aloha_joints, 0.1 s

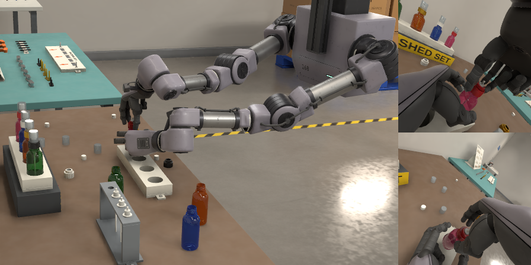R joints 70 -19 24 -43 -104 101, 681 -173 120, 1 0 -100, 0 -100 0, 43, tips 15 18 124, 23 77 125, 5 75 125, -11 40 63, -27 39 56. L joints 55 -19 38 57 -55 4, 679 -165 78, -26 -90 -34, -96 27 0, 55, tips 15 -13 124, 24 -84 125, 5 -82 125, -11 -40 63, -27 -39 56. Torso joints 388. Base. Camera 1513 1493 787, -51 -79 -35, -85 53 5
[0.954, -0.336, 0.661, 0.986, -0.964, 0.077, 0.58, 0.015, -0.013, 0.124, 0.024, -0.084, 0.125, 0.005, -0.082, 0.125, -0.011, -0.040, 0.063, -0.027, -0.039, 0.056, 1.228, -0.325, 0.422, -0.745, -1.819, 1.755, 0.45, 0.015, 0.018, 0.124, 0.023, 0.077, 0.125, 0.005, 0.075, 0.125, -0.011, 0.040, 0.063, -0.027, 0.039, 0.056, 0.388, 0.000, 0.000, 0.000]

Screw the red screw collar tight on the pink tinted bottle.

[0.954, -0.336, 0.660, 0.986, -0.964, 0.077, 0.54, 0.015, -0.014, 0.125, 0.024, -0.081, 0.125, 0.005, -0.079, 0.125, -0.012, -0.040, 0.065, -0.027, -0.038, 0.059, 1.228, -0.325, 0.422, -0.745, -1.819, 1.755, 0.44, 0.015, 0.019, 0.124, 0.023, 0.076, 0.125, 0.005, 0.076, 0.125, -0.012, 0.040, 0.065, -0.027, 0.038, 0.059, 0.388, 0.000, 0.000, 0.000]
